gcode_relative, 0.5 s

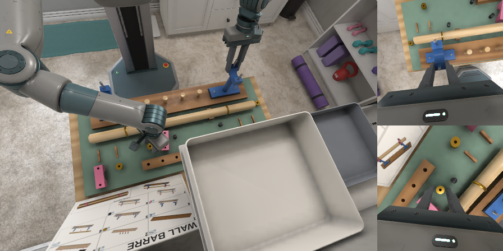R 682 -27 34, 9 -15 -98, -87 -50 0, 43. L 466 375 179, 26 0 -96, 1 -100 0, 32. Base. Camera 838 16 772, -27 18 -95, 25 96 11

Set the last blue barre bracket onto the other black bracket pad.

T1 G91 G1 X-0.7 Y-0.1 Z-0.1 A0.0 B0.0 C0.0 S2.9
T2 G91 G1 X0.2 Y0.4 Z-2.7 A0.3 B-0.1 C0.0 S42.9
